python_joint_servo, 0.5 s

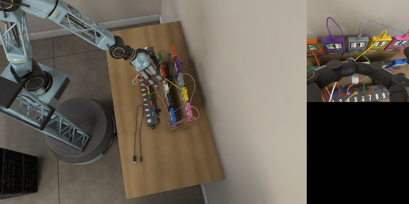R joints 29 15 -34 126 -17 -6 111, 381 -606 340, 27 -67 -69, -90 -43 7, 0, tips 0 -15 158, 30 95 176, 0 4 161, -30 95 177. Torso joints 514. Base. Camera -185 -818 1420, 32 14 -94, 39 -92 0
arm.servo_j([0.513, 0.263, -0.592, 2.207, -0.290, -0.098, 1.942])
arm.gripper.move(0.000)
arm.move_thumb(0.000, -0.015, 0.158)
arm.move_index(0.030, 0.095, 0.176)
arm.move_middle(0.000, 0.004, 0.161)
arm.move_ring(-0.030, 0.095, 0.177)
torso.move(0.514)
base.move(0.000, 0.000, 0.000)

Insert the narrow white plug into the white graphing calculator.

arm.servo_j([0.410, 0.318, -0.729, 2.265, -0.270, -0.316, 1.953])
arm.move_thumb(0.000, -0.010, 0.155)
arm.move_middle(0.000, -0.005, 0.155)
arm.move_ring(-0.030, 0.095, 0.176)
